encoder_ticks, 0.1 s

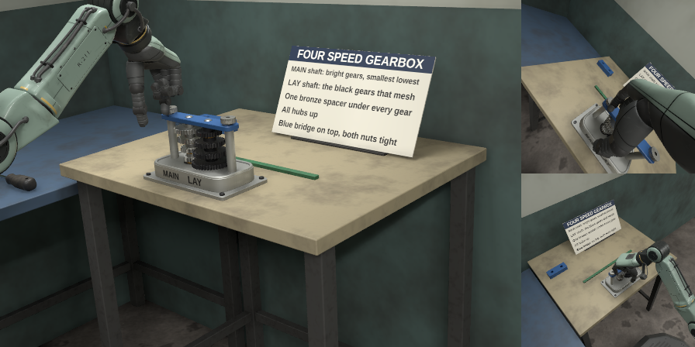R joints 0 -9 138 12 -94 -17, 454 58 153, 0 -1 -100, 94 35 0, 45, tips 19 11 149, 20 98 150, 8 52 90, -14 49 80. Torso joints 690. Base. Camera -427 -1104 494, 67 67 -32, 69 -72 -6
2053,1951,3614,2188,980,1860,45,19,11,149,20,98,150,8,52,90,-14,49,80,690,0,0,2048

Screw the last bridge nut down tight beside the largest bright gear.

2037,1951,3613,2182,983,1870,49,19,11,149,20,107,150,8,52,89,-14,49,79,690,0,0,2048
